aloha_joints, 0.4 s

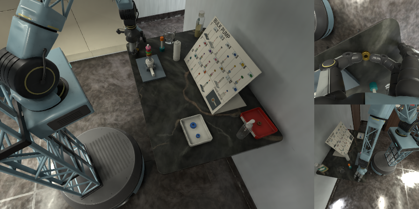R joints -24 49 11 112 -28 16 14, 581 343 759, 7 7 -99, 72 69 10, 17, tips 0 -23 158, 30 95 176, 0 18 160, -30 95 176. Torso joints 512. Camera 202 -561 1551, 27 48 -83, 84 -54 -4
[-0.416, 0.849, 0.195, 1.959, -0.487, 0.273, 0.241, 0.11, 0.000, -0.023, 0.158, 0.030, 0.095, 0.176, 0.000, 0.018, 0.160, -0.030, 0.095, 0.176, 0.512]

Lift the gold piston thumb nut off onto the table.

[-0.418, 0.849, 0.193, 1.961, -0.489, 0.270, 0.241, 0.15, 0.000, -0.025, 0.158, 0.030, 0.101, 0.172, 0.000, 0.021, 0.159, -0.030, 0.101, 0.172, 0.512]
